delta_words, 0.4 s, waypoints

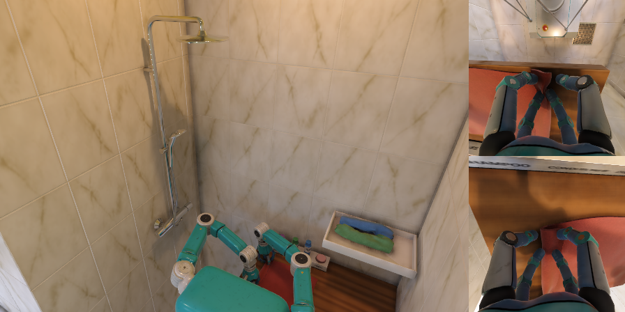R 178 1332 1163, 16 98 -8, 28 -12 -95, 36, tips 0 -28 123, 29 0 124, 0 21 124, -14 0 121. L 87 1332 1000, 11 99 -6, -95 9 -28, 29, tips 0 28 123, 28 0 123, 0 -15 126, -6 0 123. Base. Camera 1357, 0 49 87, 100 0 0

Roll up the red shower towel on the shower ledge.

R right 3 down 4 near 1 tipaway 0 open 2t500501499i500500499m500502500r495500501 L tipaway 0 close 14t500500500i500500500m500505498r501500500
